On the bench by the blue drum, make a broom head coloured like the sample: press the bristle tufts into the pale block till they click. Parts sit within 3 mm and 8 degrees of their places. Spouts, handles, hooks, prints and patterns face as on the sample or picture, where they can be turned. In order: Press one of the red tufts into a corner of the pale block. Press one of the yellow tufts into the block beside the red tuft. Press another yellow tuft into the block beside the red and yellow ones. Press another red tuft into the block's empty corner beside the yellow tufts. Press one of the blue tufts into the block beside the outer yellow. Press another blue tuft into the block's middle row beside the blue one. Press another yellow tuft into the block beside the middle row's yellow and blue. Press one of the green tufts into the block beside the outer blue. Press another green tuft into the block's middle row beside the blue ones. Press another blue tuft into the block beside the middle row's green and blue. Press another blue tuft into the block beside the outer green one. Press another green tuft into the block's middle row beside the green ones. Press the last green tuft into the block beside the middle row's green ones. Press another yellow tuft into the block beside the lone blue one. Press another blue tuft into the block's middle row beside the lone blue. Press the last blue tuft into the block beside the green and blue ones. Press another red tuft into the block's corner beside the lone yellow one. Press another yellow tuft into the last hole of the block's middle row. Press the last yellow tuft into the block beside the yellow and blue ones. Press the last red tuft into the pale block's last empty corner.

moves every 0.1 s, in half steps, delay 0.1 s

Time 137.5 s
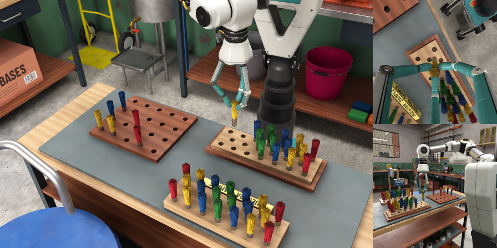C539 R527667471501600500600499496014t500487698i511506699m488507699e467578536

R521530498
R510514500498500498500
hold
Rt500518493i474485487m526484487
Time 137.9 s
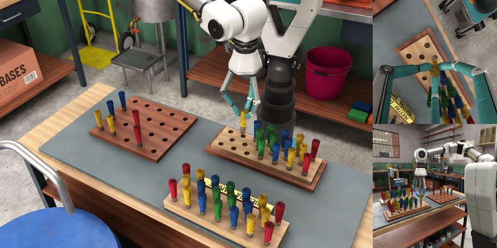C539 R532673470502600500600498496014t500487698i511506699m488507699e469581532

hold
hold
R502504500
R502510502
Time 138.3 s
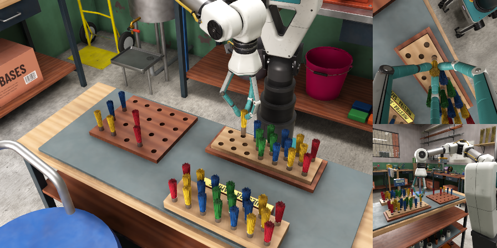C539 R532674470502600499600498496014t500487698i511506699m488507699e469581532

R502516502502500500500
R502518500
R504524501
R504528501
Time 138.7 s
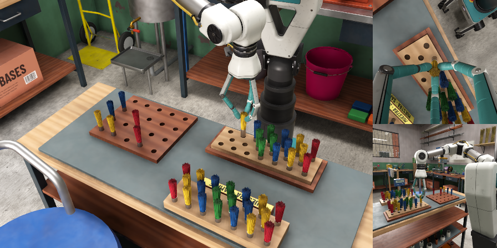C539 R532677470502600500600498496014t500487698i511506699m488507699e469582531

R504528501
R502526500
R502526500
R502528502
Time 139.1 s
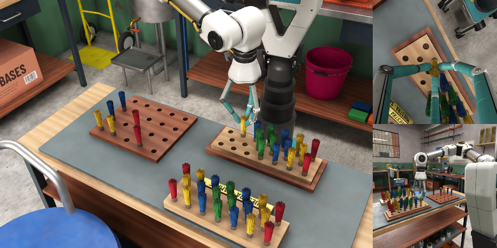C539 R532680470502600500600498496013t500487698i511506699m488507698e469584530

R502528502500500500500
Rt500519493m525486489
hold
hold
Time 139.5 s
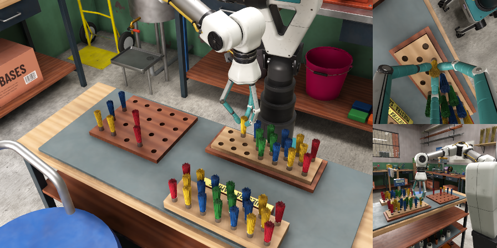C539 R532680470503600499600497496013t500487697i511506698m488507698e469584530

R500512500t500515495i481489492m519489492
R502502500t500505499i493496498m507496498
R502500500t500499500i500500501m500500501
R502500502t500498500i501500500m499500500
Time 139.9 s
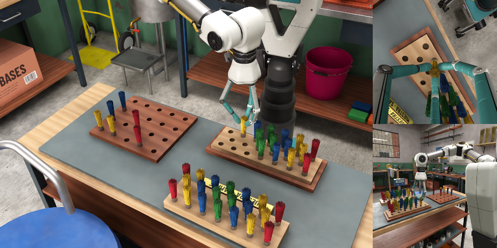C539 R532680470503600500600497496015t500486698i512507698m488508698e469584530

R502496502t500498500i501500500m499500500
R502490502t500498500i501501499m498501499
R502476502e502484509
R502462502e502480513
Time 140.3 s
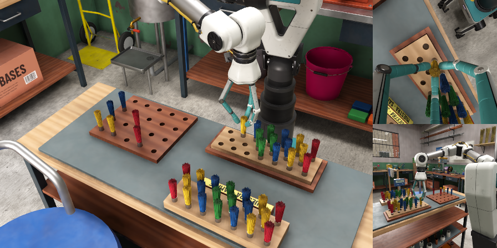C539 R532679470503600500600497496020t500483698i514508698m486509698e469583531

R490446508t500501500
R473438515t500501500
R437448530t500500501i501500500
R406466545t500497501i503502501m498501501
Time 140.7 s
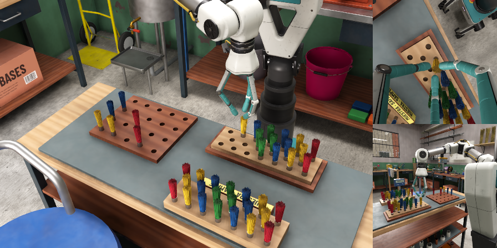C539 R528671472502600500600498496020t500484698i514508698m485509698e466580536

R383482555500500502500t500496501i504502501
R372492559502500502500t500496501m497501502
R370496560i502501501m498501501
R370498560e434526607
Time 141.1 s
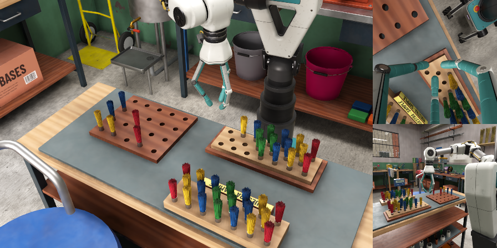C539 R511669479502600499600498496028t500480699i517510699m482510699e457581547

R370498560i501501501e442528607
R372498561e448528610
R372498561
R370498560
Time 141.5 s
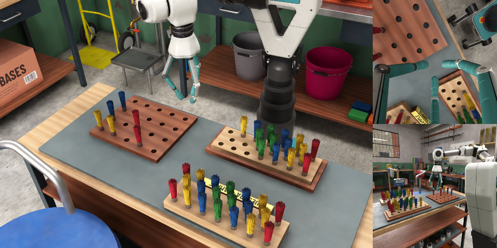C539 R490669489502600500600498496030t500479699i519511700m482511699e448585565

R370498560
R370500560501500504500
R370498560
R370498560e483538588
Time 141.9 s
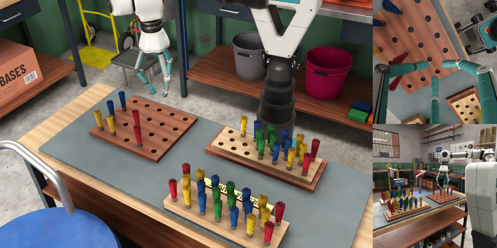C539 R466669499501600500600499496030t500479699i519511700m482511699e441593585

R370498560e487536587
R374502559
R385508555
R403518546
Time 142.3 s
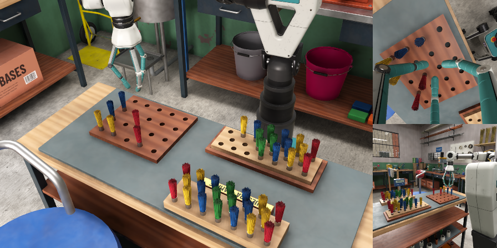C539 R446669508501600500600499496030t500479699i519511700m482511699e439599597

R435528532e491544533
R464532517
R486524508
R497514504
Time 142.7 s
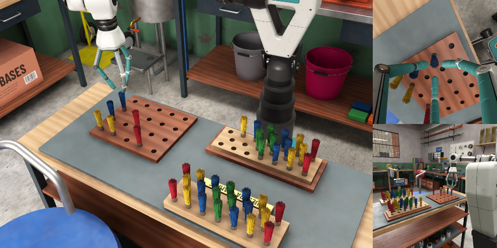C539 R437674512501600500600499496030t500479699i519511700m482511699e438604601

R502504502500500502500
R504500501
hold
hold
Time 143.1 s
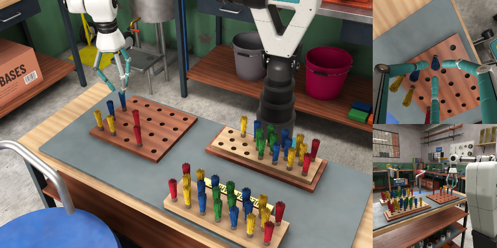C539 R437675512500600500600500496030t500479699i519511700m482511699e438605602

hold
R504508503
R504520503
R504530503
R502532502t500502500i497498500m502499500
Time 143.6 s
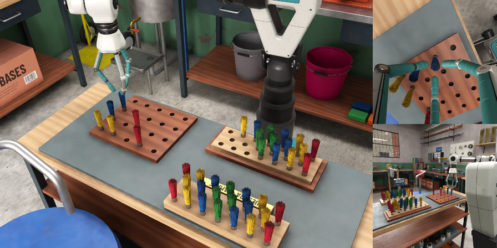C539 R437677513500600500600500496030t500479699i519511700m482511699e438606602

R502526500t500504500i495497500m504498500
R504518501t500504500
R504510501t500504500i495497500m504498500
Rt500504500i496498500m504498500
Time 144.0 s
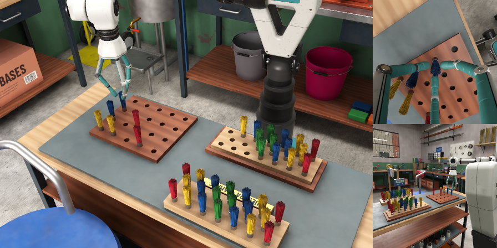C539 R437681513500600500600500496022t500483699i515508700m485509699e437607602

R502498500t500501500i499500500m500499500
R502494500t500507498i490494496m509494497
R502482500t500515494i480488490m520489491
R504466501t500521491i473484486m527485487
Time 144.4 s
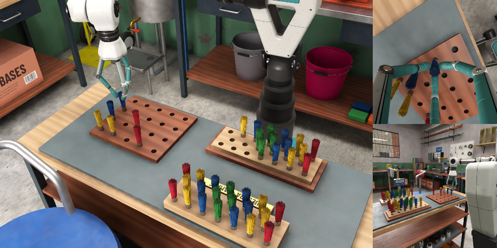C539 R437681513500600500600500496016t500485699i512507699m487507699e437607602

R506442499i474485488
R515422495t500519493
R543420480t500518493
R575430462e506460458
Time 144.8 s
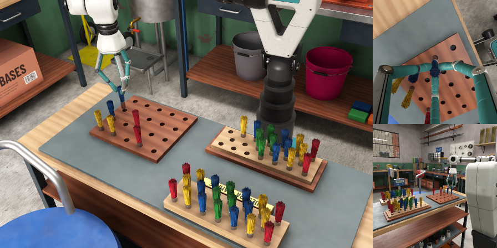C539 R438675512500600500600500496014t500487698i511507699m488507699e438605602

R604454447e508456440
R618474440e510456429
R624488437500500498500e511462423
R627494435e514464417
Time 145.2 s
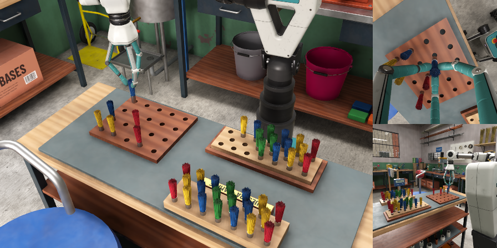C539 R451666505500600500600500496014t500487698i511507699m488507699e439598593

R629498434
R629498434
R629498434
R627498433
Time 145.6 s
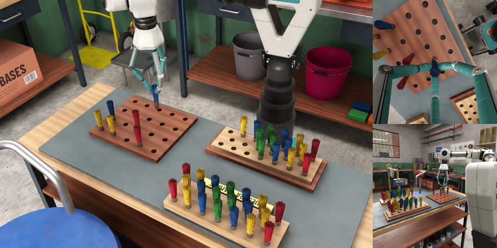C539 R470666495500600500600500496014t500487698i511507699m488507699e442592579

R627498435498500498500e538474401
R627498433e544472403
R629498436e550474402
R629498436e555480399
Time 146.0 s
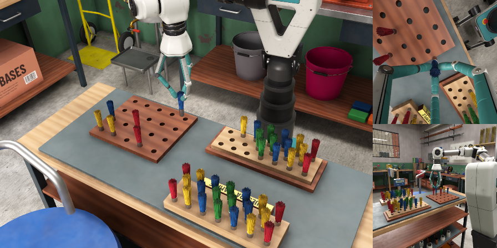C539 R492666482501600500600499496014t500487698i511507699m488507699e450586558

R627498433e561484398
R627498433498500498500e564488401
R627502433e570492402
R624508437e571496408
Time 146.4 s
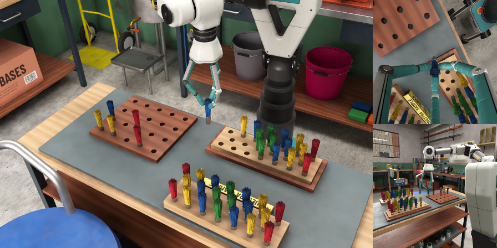C539 R511666472501600500600499496014t500487698i511507699m488507699e460583541

R613520445
R595530453
R568536466
R543536480
